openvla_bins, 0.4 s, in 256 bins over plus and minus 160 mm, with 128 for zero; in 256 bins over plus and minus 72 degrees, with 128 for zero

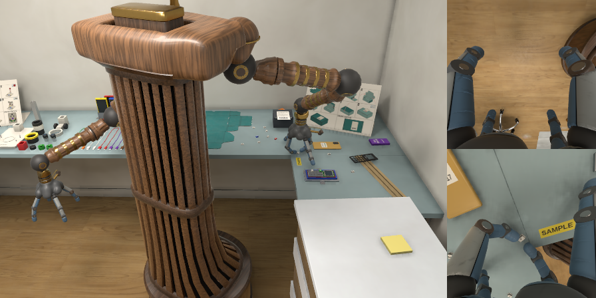R 411 19 2012, 4 86 52, -93 22 -29, 20, tips 0 -19 163, 144 0 160, 0 20 163, -140 0 163. L -859 306 1883, 4 85 52, 75 -37 55, 195, tips 0 110 179, 110 0 179, 0 -110 179, -110 0 179. Base. Camera 1866, -4 -85 -52

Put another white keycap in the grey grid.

128 130 129 128 128 128 26 128 128 128 128 128 128 128 128 128 125 128 125 128 128 128 128 128 128 255 128 128 128 128 128 128 128 128 128 128 128 128 128 128 128
